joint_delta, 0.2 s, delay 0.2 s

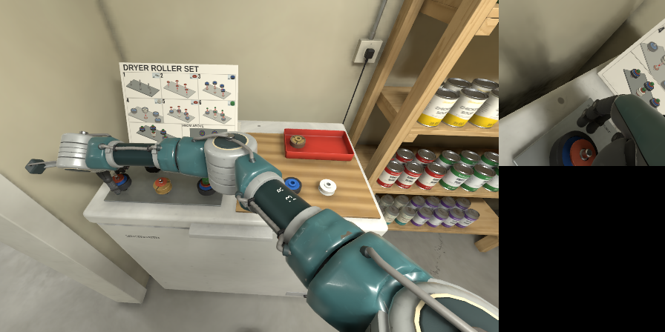R joints 79 -2 -86 58 43 -75 73, 680 134 55, 0 1 -100, 99 -14 0, 71, tips 15 3 125, 23 89 126, 7 90 126, -10 40 65, -21 39 59. Torso joints 678. Base. Head -26 46. Camera 127 -37 550, 62 -31 -72, -45 -90 0

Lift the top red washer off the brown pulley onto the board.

R539559518603529441508478t500512500i500488500m500490500r500500501l500500500 T503 B500500500
